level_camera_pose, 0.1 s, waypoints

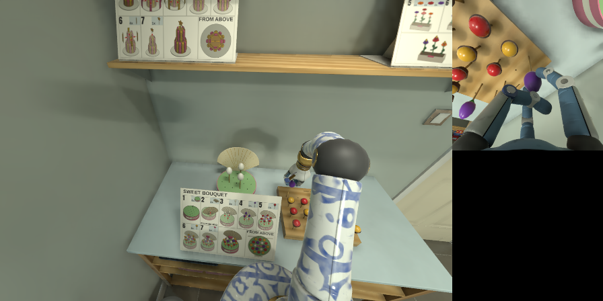R 341 658 522, 2 99 11, -10 -11 99, 37, tips 0 28 102, 23 12 151, -22 12 151. Base. Camera 1628, 0 64 77, 100 0 0
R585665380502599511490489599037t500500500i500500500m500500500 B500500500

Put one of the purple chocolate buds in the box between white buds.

R583652380502599510490490599023t500500499i494499499m505499499
